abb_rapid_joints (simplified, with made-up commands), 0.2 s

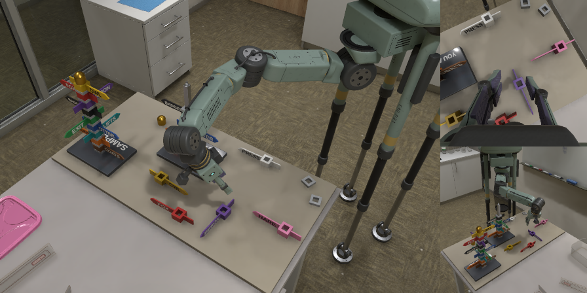R joints 16 101 -96 59 120 -111 -138, 759 141 894, -44 -2 -90, -6 100 0, 48. Torso joints 620. Base. Camera 1079 808 1802, -30 -63 -72, -91 42 0
MoveAbsJ [16.4,101.0,-96.3,58.6,119.9,-110.7,-138.5], v10, fine, tool0;
g_MoveTo 48.0;
Set_torso [620.1];
Set_base [0.0,0.0,0.0];

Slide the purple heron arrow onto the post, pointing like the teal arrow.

MoveAbsJ [10.1,99.3,-99.5,55.1,112.9,-111.6,-156.7], v200, fine, tool0;
